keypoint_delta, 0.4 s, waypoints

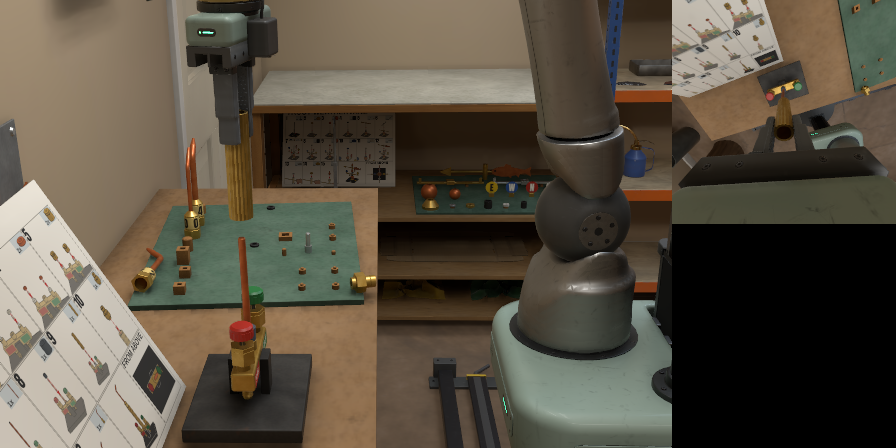R -107 221 892, 0 100 0, 29 0 96, 24. Base. Camera 549, -1 35 94, 100 2 0

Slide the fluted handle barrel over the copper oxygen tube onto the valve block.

R500596499508501522494501476
